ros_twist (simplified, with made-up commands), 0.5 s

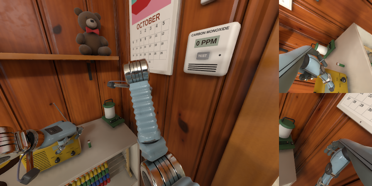R 571 84 277, 0 0 -100, 100 0 0, 108, tips 16 23 126, 25 155 127, 7 155 127, -11 156 122, -28 156 103. L 411 379 145, 12 39 -91, -98 21 -4, 35, tips 16 -43 128, 16 -119 127, 7 -69 82, -9 -63 73, -20 -61 63. Camera 138 16 491, 93 15 -32, 16 -99 0

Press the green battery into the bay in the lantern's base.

right_twist: {linear: {x: -0.001, y: -0.001, z: 0.001}, angular: {x: 0.00, y: 0.00, z: 0.00}}
right_gripper: {position: 0.108}
right_thumb: {thumb_x: 0.000, thumb_y: 0.000, thumb_z: 0.000}
right_index: {index_x: 0.000, index_y: 0.000, index_z: 0.000}
right_middle: {middle_x: 0.000, middle_y: 0.000, middle_z: 0.000}
right_ring: {ring_x: 0.000, ring_y: 0.000, ring_z: 0.000}
right_little: {little_x: 0.000, little_y: 0.000, little_z: 0.000}
left_twist: {linear: {x: 0.083, y: -0.051, z: -0.092}, angular: {x: 0.41, y: -0.09, z: -0.20}}
left_gripper: {position: 0.019}
left_thumb: {thumb_x: -0.001, thumb_y: -0.017, thumb_z: 0.000}
left_index: {index_x: 0.000, index_y: 0.004, index_z: 0.000}
left_middle: {middle_x: 0.000, middle_y: 0.000, middle_z: 0.000}
left_ring: {ring_x: 0.000, ring_y: 0.000, ring_z: 0.000}
left_little: {little_x: 0.000, little_y: 0.000, little_z: 0.000}
